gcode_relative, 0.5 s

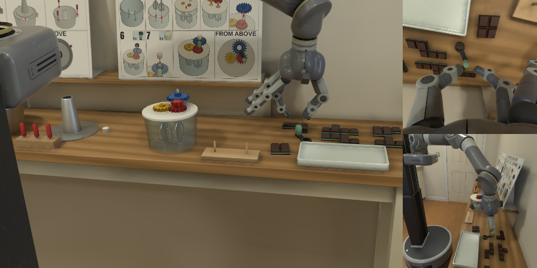R 608 -513 80, 17 7 -98, 1 100 7, 24, tips 0 -28 175, 30 122 160, 0 20 176, -30 122 160. Camera -629 -432 523, 92 13 -38, 12 -99 -5

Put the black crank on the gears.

G91 G1 X11.9 Y-6.5 Z-2.8 A0.0 B0.0 C0.0 S29.9
M100 (thumb) 0.0 1.3 0.0
M100 (middle) 0.0 0.9 0.1
M100 (ring) 0.0 1.1 -1.2
